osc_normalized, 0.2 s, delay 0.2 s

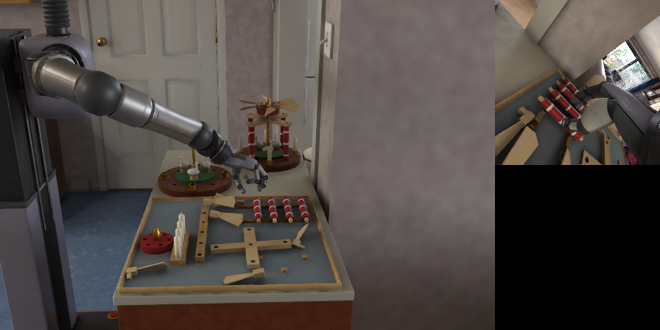R 555 -191 78, 20 4 -98, 98 0 20, 29, tips 13 18 104, 20 61 105, 5 60 105, -8 34 56. Base. Camera 503 -1403 598, 3 94 -35, 100 -4 -1

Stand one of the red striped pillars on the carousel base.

[0.000, 0.000, 0.000, 0.000, 0.000, 0.000, 0.27, 0.000, 0.000, 0.000, 0.000, 0.000, 0.000, 0.000, 0.000, 0.000, 0.000, 0.000, 0.000, 0.000, 0.000, 0.000]
